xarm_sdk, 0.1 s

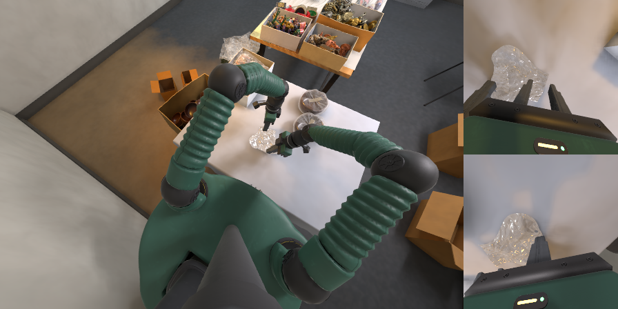R 456 29 19, -16 40 -90, -93 -36 1, 0. L 565 115 53, 0 0 -100, 93 36 -1, 40. Camera 81 30 787, 30 19 -93, 53 -85 0
right.set_servo_cartesian([456.4, 28.7, 18.6, 179.6, 25.5, -69.3])
right.set_gripper_position(0)
left.set_servo_cartesian([565.1, 114.8, 53.4, -179.7, 0.1, 110.8])
left.set_gripper_position(307)

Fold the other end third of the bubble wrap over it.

right.set_servo_cartesian([456.6, 28.2, 16.1, 179.6, 25.4, -69.3])
right.set_gripper_position(35)
left.set_servo_cartesian([571.0, 114.5, 47.8, -180.2, 0.1, 110.9])
